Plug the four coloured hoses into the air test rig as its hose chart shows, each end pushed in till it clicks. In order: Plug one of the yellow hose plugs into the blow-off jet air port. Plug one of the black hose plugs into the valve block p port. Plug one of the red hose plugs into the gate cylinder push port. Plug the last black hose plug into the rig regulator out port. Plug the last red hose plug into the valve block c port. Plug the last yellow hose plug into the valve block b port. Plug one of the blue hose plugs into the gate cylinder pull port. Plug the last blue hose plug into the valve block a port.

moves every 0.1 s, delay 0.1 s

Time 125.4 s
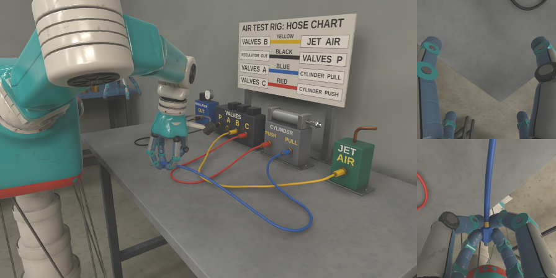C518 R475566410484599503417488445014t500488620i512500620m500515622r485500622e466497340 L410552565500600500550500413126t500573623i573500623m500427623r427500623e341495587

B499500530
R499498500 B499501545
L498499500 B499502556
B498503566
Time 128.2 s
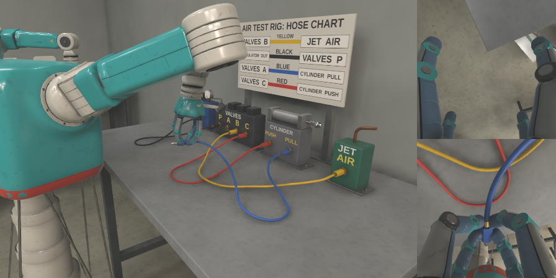C518 R483566452484599497445488417014t500488620i512500620m500515622r485500622e504497384 L361552566500600500581500441126t500573623i573500623m500427623r427500623e289495559

R506502535500516500500
R505502537500526500500
R504501535501532500500t500522485i469500474m500463470r537500470
R504501533501533500500t500524481i466500469m500460464r540500464e503493527 L498498498
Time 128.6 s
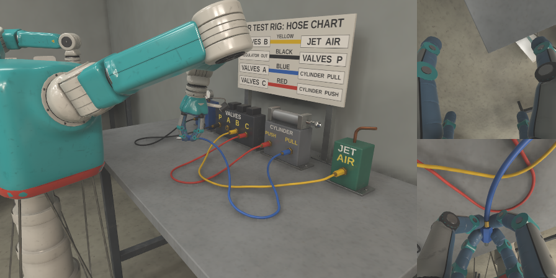C518 R486567468484599502420488441014t500488620i512500620m500515622r485500622e507494398 L362552567500600500580500440126t500573623i573500623m500427623r427500623e290495559

R504501531500533500500t500527478i463500464m500458459r542500459 L498499499
R504501530500534500500t500528476i462500461m500457456r543500456
R504501528501534500500
R504501526501534500500
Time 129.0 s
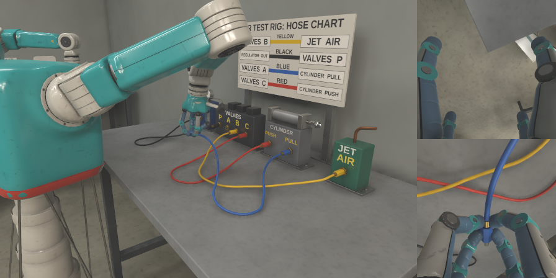C518 R488569481488599509402489487013t500489620i512500620m500515622r485500622e508492408 L362552566500600500580500440126t500573623i573500623m500427623r427500623e289496559

R503500526500534501500e498493523
R503500526500534501500t500527478i463500463m500458458r542500458e497492525 L499499500
R504500526500534500500t500526478i464500464m500458459r542500459e496493525
R504501525500534500500t500523482i467500470m500461465r539500465e496495526
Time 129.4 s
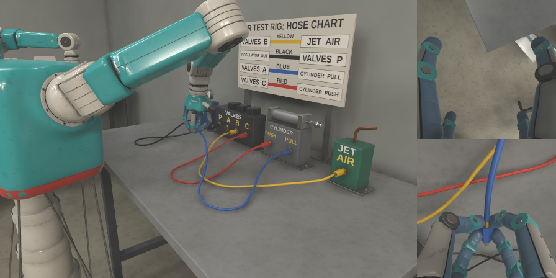C518 R489570493494599514407489536013t500489620i512500620m500515622r485500622e507489419 L362552567500600500580500440126t500573623i573500623m500427623r427500623e289495559

R503501525500534500500t500520487i471500477m500465473r535500473e494494527
R503501526500534500500e493495529
R503501527500534501500e492497530
R504501527500534501500e490497531
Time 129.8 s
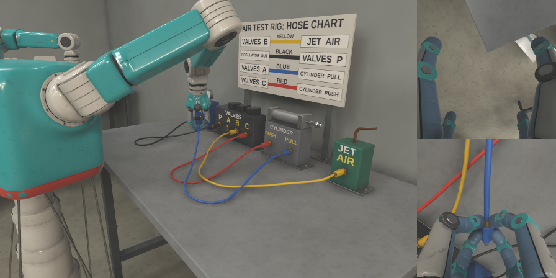C518 R491571504501599514437490577014t500488620i512500620m500515622r485500622e504487431 L362552567500600500580500440126t500573623i573500623m500427623r427500623e289495559

R505502528500534500500e489498532
R506503529501534500500e488500532
R509506529501534501500e488504533
R512508529500533501500
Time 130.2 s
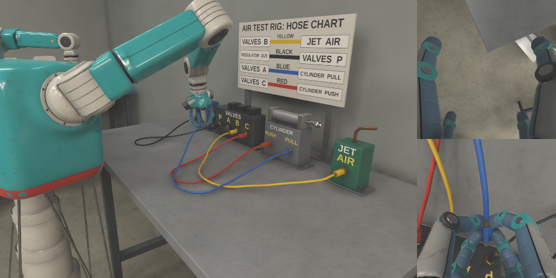C518 R494573517508599512482490598014t500488621i512500620m500515622r485500622e499488445 L362552567500600500580500440126t500573623i573500623m500427623r427500623e289495559

R515511528500529500500
R519514525500524500500
R519513519501515500500
R516511512501506500500
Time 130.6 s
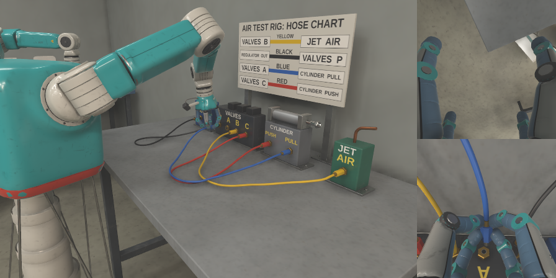C518 R502579528512599508517490598014t500488621i512500620m500515622r485500622e496495457 L362552567500600500580500440126t500573623i573500623m500427623r427500623e289495559

R509506506
R503502502
hold
hold
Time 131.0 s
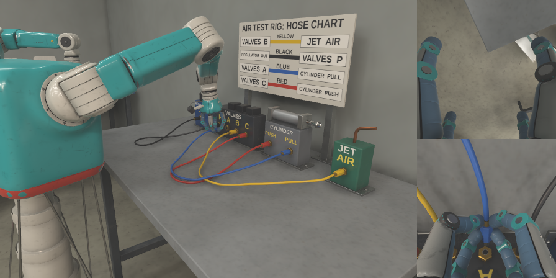C518 R504581530512599508518490598014t500488621i512500620m500515622r485500622e496498459 L362552567500600500580500440126t500573623i573500623m500427623r427500623e289495559

hold
hold
R499497499
hold
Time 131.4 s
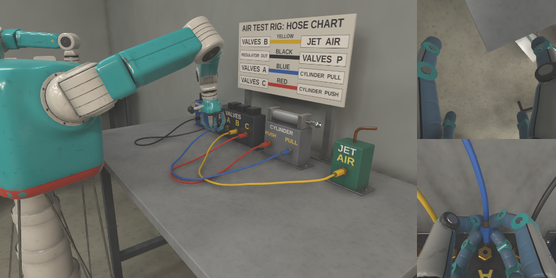C518 R504581529512599508518490598014t500488621i512500620m500515622r485500622e496498458 L362552567500600500580500440126t500573623i573500623m500427623r427500623e289495559

hold
R500498499
hold
hold
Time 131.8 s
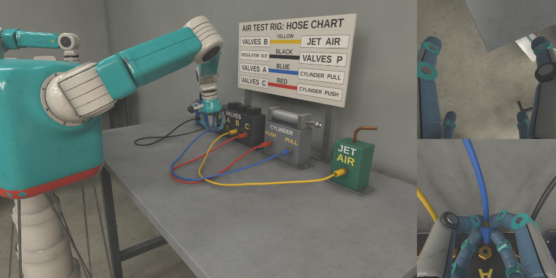C518 R504581529512599508518490598014t500488621i512500620m500515622r485500622e496498458 L362552567500600500580500440126t500573623i573500623m500427623r427500623e289495559

R502499501500501499500
R505500503501501497500
R506501503502501497500
R506500503502502497500
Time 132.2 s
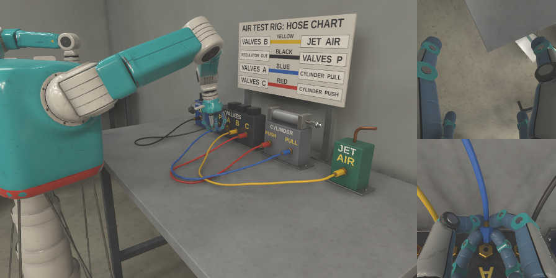C518 R506582531515598510518488598014t500488621i512500620m500515622r485500622e495498459 L362552567500600500580500440126t500573623i573500623m500427623r427500623e289495559

R505499502e497499503
R504499502
R504498503
R505498503
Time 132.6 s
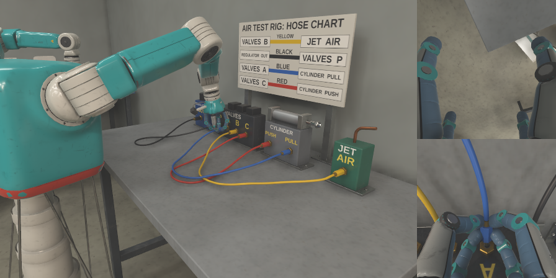C518 R509582532516598510520487597014t500488621i512500620m500515622r485500622e495498460 L362552567500600500580500440126t500573623i573500623m500427623r427500623e289495559

R506498504
R508499504
R511498506t500523482i467500471m500461467r539500467
R513498507t500526479i464500466m500459461r541500461
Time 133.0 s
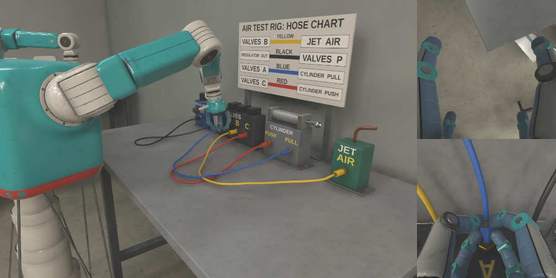C518 R511582534516598510519487597014t500488621i512500620m500515622r485500622e495501462 L362552566500600500580500440126t500573623i573500623m500427623r427500623e289495559

R513498507501500499500t500529475i462500460m500457455r543500455
R515498508
Ri462500461r543500456
hold
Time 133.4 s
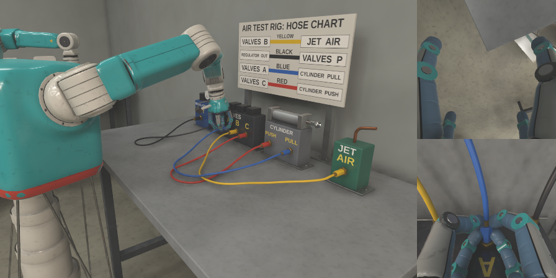C518 R512582534515598509519488597013t500488620i512500620m500515622r485500622e494503463 L361552566500600500580500440126t500573623i573500623m500427623r427500623e289495559

R508498504
R503498501
R500498499
R498498498
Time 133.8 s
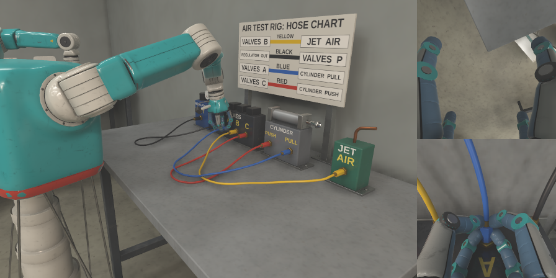C518 R512582534516598510519487597013t500489620i511500620m500515622r485500622e495501462 L362552567500600500580500440126t500573623i573500623m500427623r427500623e289495559

R498498497
hold
R498498498
hold
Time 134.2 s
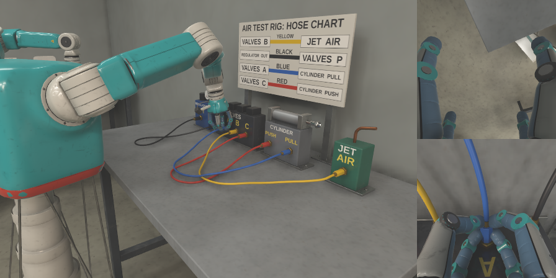C518 R512582534517598511519486597013t500489620i511500620m500515622r485500622e495501461 L362552567500600500580500440126t500573623i573500623m500427623r427500623e289495559

Rt500527477i463500462m500457457
Rt500519485i471500475m500465471r535500471
Rt500501498i493500495m500488492r512500492
Rt500486503i513500503m500509501r491500501
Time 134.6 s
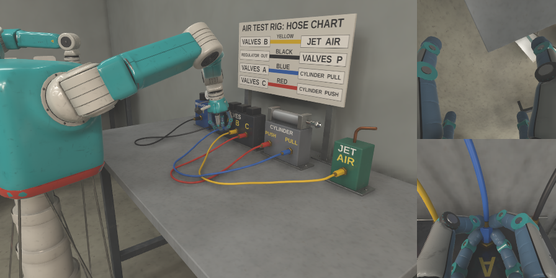C518 R512582534517598511519486597014t500488620i512500620m500516622r484500622e495501461 L362552567500600500580500440126t500573623i573500623m500427623r427500623e289495559

Rt500484503i516500503m500512501r488500501
Rt500484503i518500503m500513501r487500501
Rt500493502i510500502m500508501r492500501
Rt500499500i503500500m500503500r498500500
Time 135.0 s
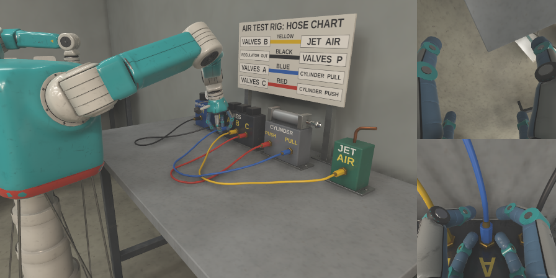C518 R511582534516598510519486597042t500471623i528500623m500527623r472500623e495501461 L362552566500600500580500440126t500573623i573500623m500427623r427500623e289495559

Rt500502500i499500500
hold
hold
R499499499
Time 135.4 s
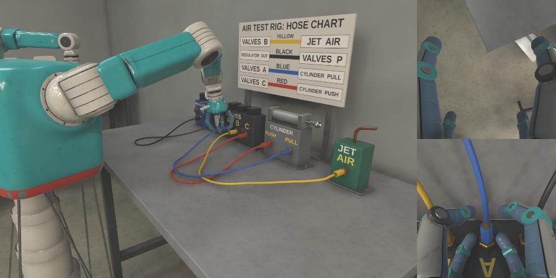C518 R511582534517598511519486597040t500473623i527500623m500527623r473500623e495501461 L362552567500600500580500440126t500573623i573500623m500427623r427500623e289495559

R498496499
R493485495e498487496
R486473491m500499500e497476490
R477463485m500499500e497468484
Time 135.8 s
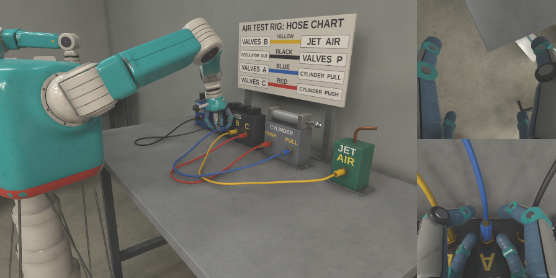C518 R509576532517598511519486597041t500473623i527500623m500528623r473500623e494495459 L362552567500600500580500440126t500573623i573500623m500427623r427500623e289495559

R469459479e496464479
R463461475e495464476
R459466473e493468477
R461472475500500501500e493473480
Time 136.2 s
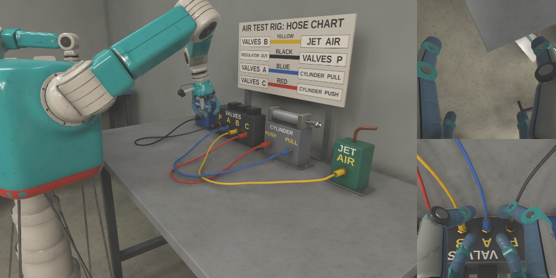C518 R494560522517598511519486597040t500473623i527500623m500527623r473500623e492480449 L362552567500600500580500440126t500573623i573500623m500427623r427500623e289495559

R467478478e493479484
R475484483
R482489488
R490493494
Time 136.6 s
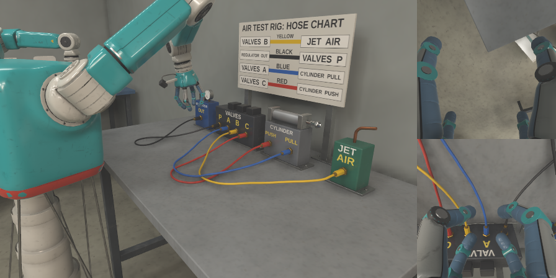C518 R483553515517598511519486597040t500473623i527500623m500527623r473500623e490473443 L362552567500600500580500440126t500573623i573500623m500427623r427500623e289495559

hold
hold
hold
hold
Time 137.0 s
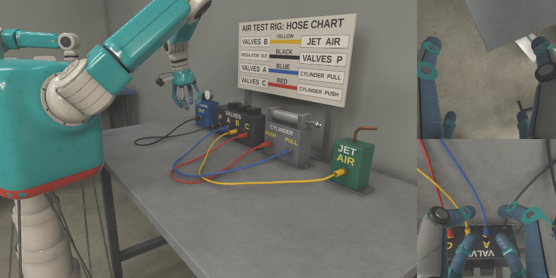C518 R482553514517598511519486597040t500473623i527500623m500527623r473500623e490473443 L362552567500600500580500440126t500573623i573500623m500427623r427500623e289495559

hold
hold
hold
hold
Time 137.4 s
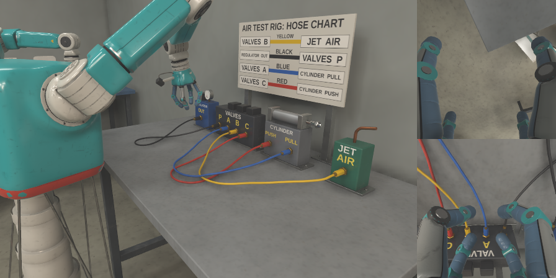C518 R482553514517598511519486597040t500473623i527500623m500527623r473500623e490473443 L362552567500600500580500440126t500573623i573500623m500427623r427500623e289495559

hold
hold
hold
hold
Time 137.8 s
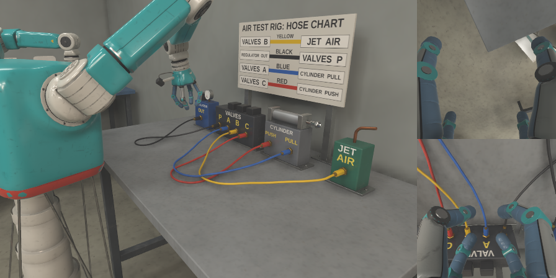C518 R482553514517598511519486597040t500473623i527500623m500527623r473500623e490473443 L362552567500600500580500440126t500573623i573500623m500427623r427500623e289495559

hold
hold
hold
hold
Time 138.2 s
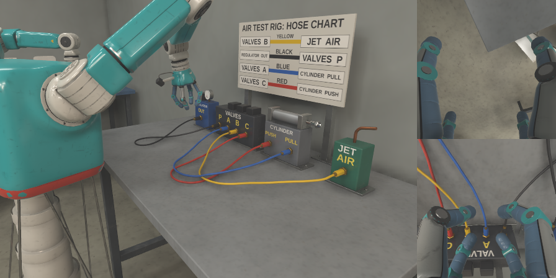C518 R482553514517598511519486597040t500473623i527500623m500527623r473500623e490473443 L362552567500600500580500440126t500573623i573500623m500427623r427500623e289495559

done
